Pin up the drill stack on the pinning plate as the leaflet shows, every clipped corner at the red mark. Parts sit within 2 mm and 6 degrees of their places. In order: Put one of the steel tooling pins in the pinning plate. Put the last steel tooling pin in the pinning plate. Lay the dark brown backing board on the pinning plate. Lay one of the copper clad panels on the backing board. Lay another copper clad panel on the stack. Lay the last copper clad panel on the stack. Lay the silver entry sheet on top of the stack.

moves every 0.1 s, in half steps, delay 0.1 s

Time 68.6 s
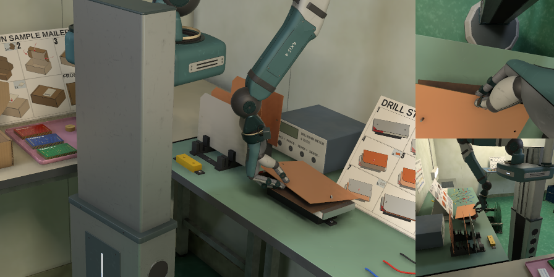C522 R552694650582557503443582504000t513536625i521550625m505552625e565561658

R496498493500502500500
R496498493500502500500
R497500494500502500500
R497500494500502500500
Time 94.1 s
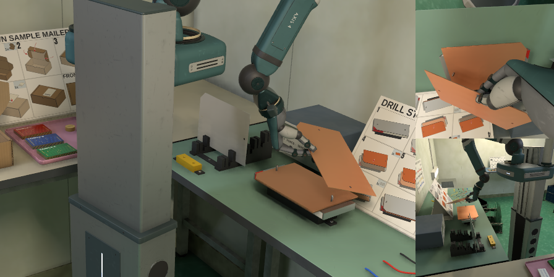C522 R567674652595529493474593527000t515543624i521553625m505554625e563550658

R446544499484474477500
R441542499481474483500
R449538499486482491500
R465532498493492498500
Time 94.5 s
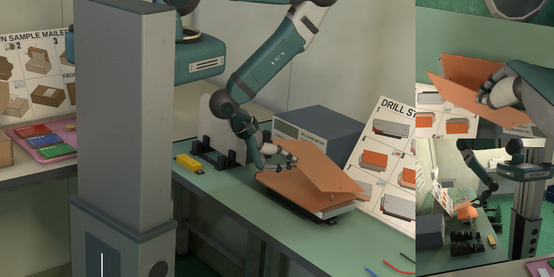C522 R556682652598517506482598512000t515542624i521552625m505554625e566576659

R482518498i499482491m500489494
R493506498499500501500
hold
R500500500500500500500
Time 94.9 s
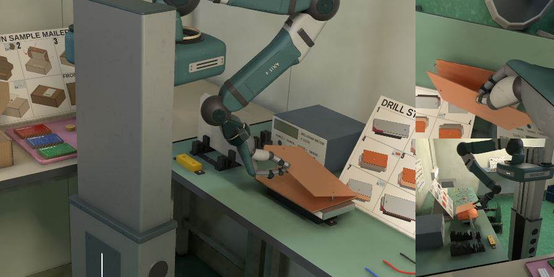C522 R554684652598518507481598510000t515542624i519552625m505554625e566579659

R501500501500500500500t504526488i500483492m500491495
R501502501498500504500t503518492i501488495m500493496
R500506500498500510500t502513495i500492497m500495497
R499512501498500518500t501510497i498496499m500495498
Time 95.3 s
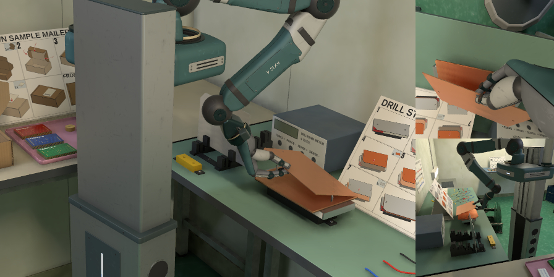C522 R554685652598520508479597510000t515542624i523552625m504555625e566578659

R499516501497500525500t501508497i499497499m500496498
R500518500494500531500t501506498i499498499m500496498
R500520500494500534500t501505498m500497498
R500520500494500534500t501504499i500499500m500497499
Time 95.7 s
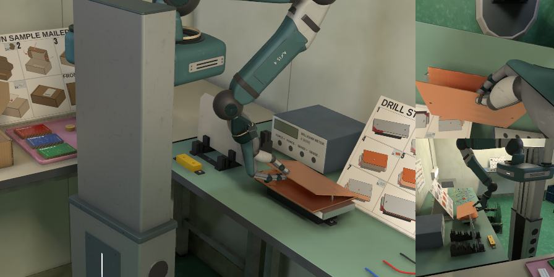C522 R553690652591542506458591506000t514541624i521553625m504556626e566567659

R501518501495500530500
R501514501497500523500t501503500
R500508500498500516500
R500504500500500508500
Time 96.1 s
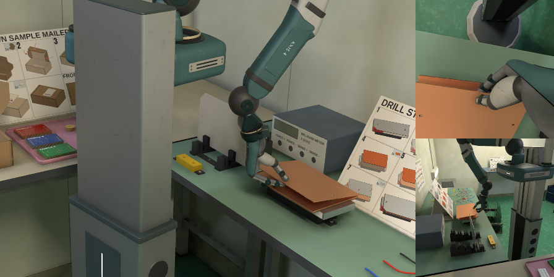C522 R553693652583555505444583503000t514541625i522554626m504556626e565561659

R501502501t502503499
hold
hold
hold
R500500497
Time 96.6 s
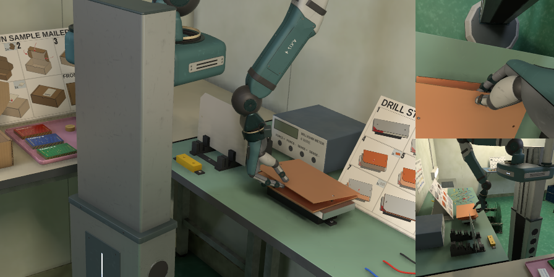C522 R553693652582557505443582503000t515540625i522554626m504556626e565560659

R499500496500502500500t501502499
R499500496
R497500497
R496500496
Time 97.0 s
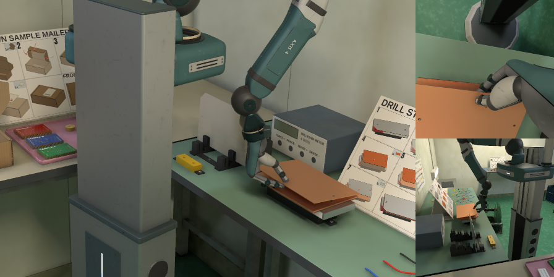C522 R553693651582557504443582504000t514540624i522554626m504556626e565560658

R496500496500502503500
R496500496
R497500497500502500500
hold
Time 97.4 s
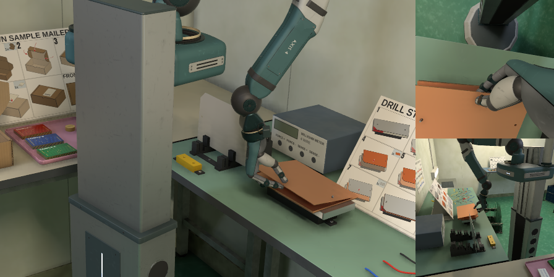C522 R552693650581558503442581504000t514540624i522554626m504556626e565560658

hold
hold
R500498500500500506500
R500498500498500510500
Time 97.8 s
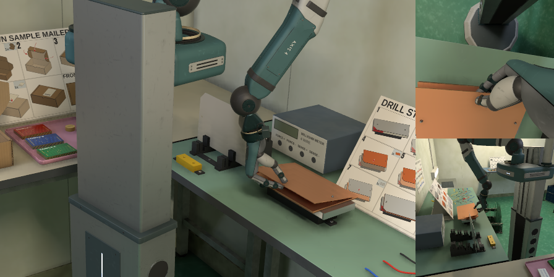C522 R552693650581558503442581504000t514540624i522554626m504556626e565559657

R501496501497500514500
R500496503497498517500i499499499m500498499
R499496501497500514500t500501500i500499500m500499500
R497496500498502510500t500499500i500501500m500501500
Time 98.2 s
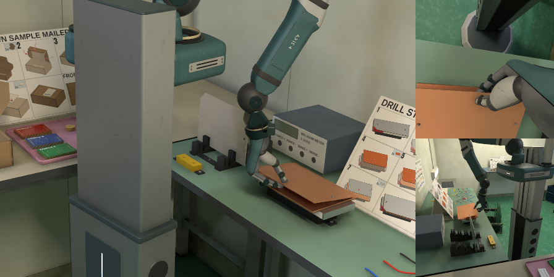C522 R552693650576565502435576503001t514539624i521554626m504556626e564555657

R497496497t500497500i500503500m500503500
R494496497498500504500t500495500i500505500m500505500
R493498496t501494500i500507499m500506499
R492502494500502503500t501496500i500504500m501504499
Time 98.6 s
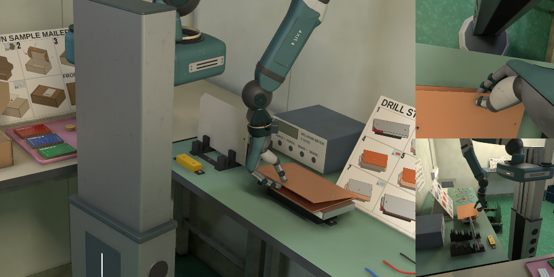C522 R550692650572569501431572502009t514536625i522559626m503561626e563552657

R490508493500504500500i500501500
R486508491500504500500i500499500m501500499
R482504490500504500500m500499499
R483496488500504500500m500498499
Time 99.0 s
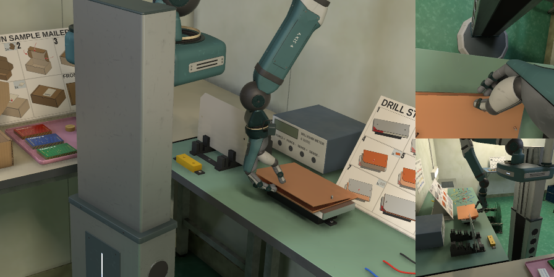C522 R548694648572570500430572504015t515533624i522561626m504564626e564554655

R488484490m500497500
R493476496500502500500
R499482499
hold
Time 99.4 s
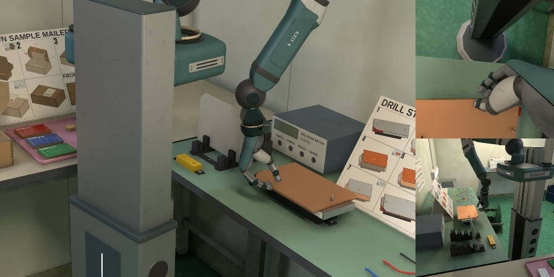C522 R546691646572570498431572505013t515533624i522560626m504561625e564553654

hold
hold
R497486508500498503500t500498500i500502500m500502500
R492470521500496508500
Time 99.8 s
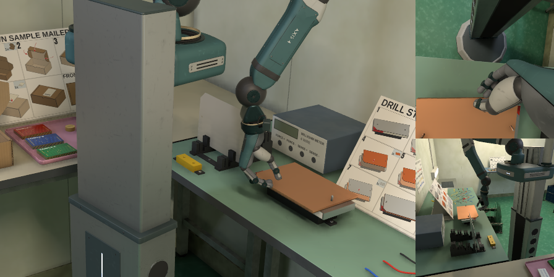C522 R546690646572570498430572505013t515533624i522560626m504561625e564552653

R485458551498488516500
R477452577495482524500
R472452593491480528500
R471456600487480529500
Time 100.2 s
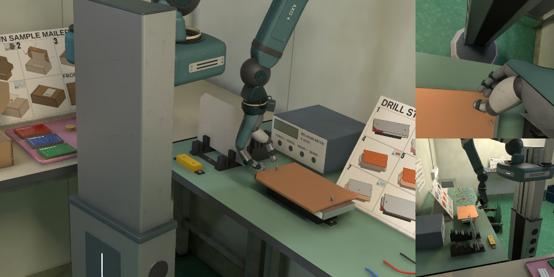C522 R541680661559580503420559495017t515531624i522562626m504563625e552535673

R471460600482478528500
R472462596478478526500
R471464594475480523500
R472464596473480521500
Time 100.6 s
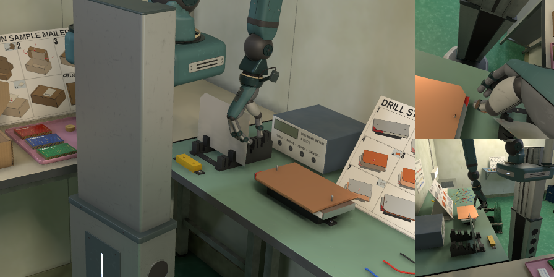C522 R533672682543590497412541474017t515531625i522562626m504563625e532525692

R472466596471480516500
R472468596470482515500
R474470597469482513500
R475474601467482512500
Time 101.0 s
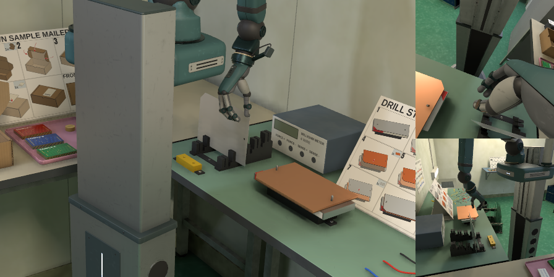C522 R526664703534592482414523455017t515531625i522562626m504563625e518526705

R475476604466482510500
R475478607467482509500
R475488607467484509500
R478498601469486508500
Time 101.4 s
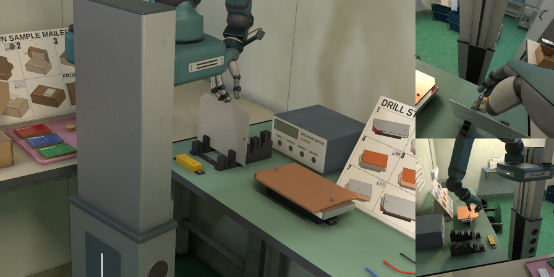C522 R520660722532589467419507442017t515531625i522562626m504563625e510535714

R484516570480490505500
R492528535491494503500
R497522511
hold
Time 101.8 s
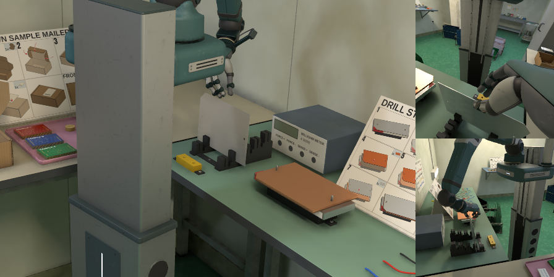C522 R517663734531585457423496437017t515531625i522562626m504563625e505551723

R500502500500500500500
hold
hold
R500508500
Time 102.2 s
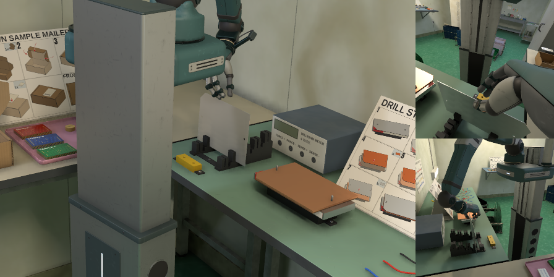C522 R517663734531585457423496436017t515531625i522562626m504563625e505553723

R499518499
R499528499
R499532499
R499528499
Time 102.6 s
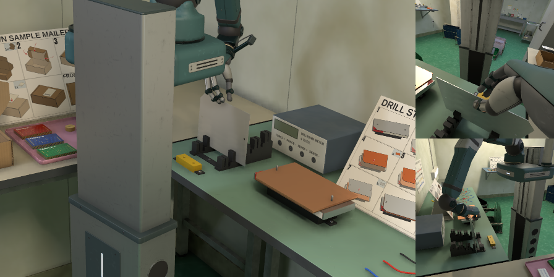C522 R517669734531585457423496436017t515531625i522562626m504563625e505557724

R499520499
R499512499
R500504500
hold
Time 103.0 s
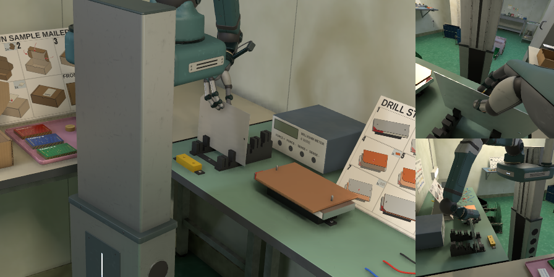C522 R517671734531585457423496436017t515531625i522562626m504563625e505559725

Rt500506500i500494500m500495500
hold
Rt500506500i500494500m500495500
Rt500505500i500493500m500495500
Rt500505500i500494500m500495500
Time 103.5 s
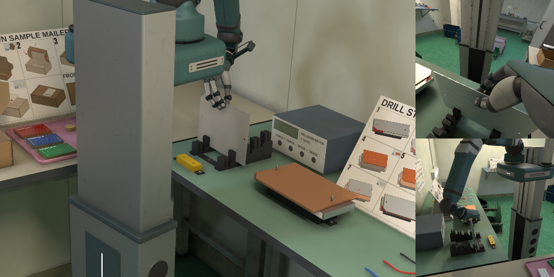C522 R517671734531585457423496436005t515537625i522556626m504557625e505559725

Rt500505500m500495500
Rt500502500i499495499m499500500
Rt501512495i498489495m500498498
Rt503523489i498482492m500494496
